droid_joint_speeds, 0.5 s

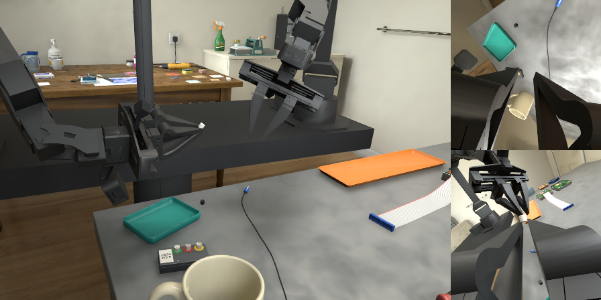R joints 31 33 102 110 68 56, 416 -46 163, -4 100 -4, 97 3 -24, 7. L joints 44 16 97 23 40 -3, 397 78 145, 17 -51 -84, 56 75 -34, 19. Camera 900 -210 337, -85 38 -37, 40 92 4

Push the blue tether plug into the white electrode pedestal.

[0.02, 0.01, 0.21, 0.33, 0.18, 0.29, 1.00, 0.07, 0.05, -0.04, -0.32, 0.26, 0.22, 0.72]
